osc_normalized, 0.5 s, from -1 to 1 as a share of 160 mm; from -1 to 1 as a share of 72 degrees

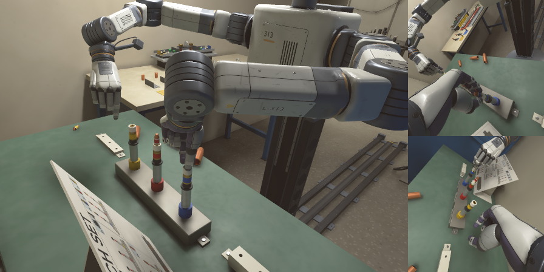R 582 -200 172, 0 0 -100, 34 94 0, 12, tips 15 28 124, 15 66 126, 7 43 74, -10 41 66, -22 39 59. L 577 127 185, 1 0 -100, 56 83 0, 9, tips 15 -34 124, 25 -57 126, 5 -59 125, -10 -42 56, -22 -42 51. Base. Camera 879 488 502, -60 -64 -48, -75 66 7

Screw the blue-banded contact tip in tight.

[0.000, 0.000, 0.000, 0.000, 0.000, 0.000, 0.76, 0.000, 0.000, 0.000, 0.000, 0.000, 0.000, 0.000, 0.000, 0.000, 0.000, 0.000, 0.000, 0.000, 0.000, 0.000, -0.009, -0.002, 0.001, 0.006, 0.000, 0.728, 0.73, -0.001, -0.009, 0.004, -0.001, -0.013, 0.001, 0.000, 0.000, 0.000, 0.008, 0.020, 0.021, -0.003, 0.012, 0.025, 0.000, 0.000, 0.000]
